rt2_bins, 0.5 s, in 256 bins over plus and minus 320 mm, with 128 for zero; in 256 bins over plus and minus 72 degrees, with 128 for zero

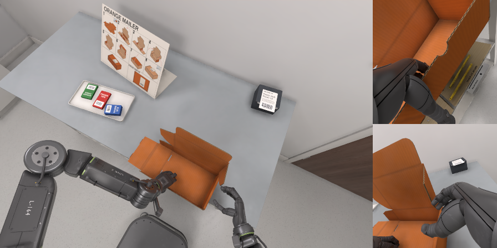R 496 -133 155, 12 86 -49, 99 -14 0, 40, tips 13 13 104, 17 66 105, 3 66 105, -10 66 102, -23 68 92. L 435 68 22, -15 6 -99, -92 34 16, 81, tips 13 10 103, 18 -89 104, 3 -96 104, -11 -90 102, -24 -88 86. Base. Camera 419 -19 851, 35 16 -92, 47 -88 2

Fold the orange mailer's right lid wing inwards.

0 116 149 121 94 118 168 112 128 127 128 128 129 128 128 129 128 128 129 128 128 129 128 128 128 128 128 128 128 43 128 128 128 128 128 128 128 130 128 128 128 128 128 128 128 128 128 128
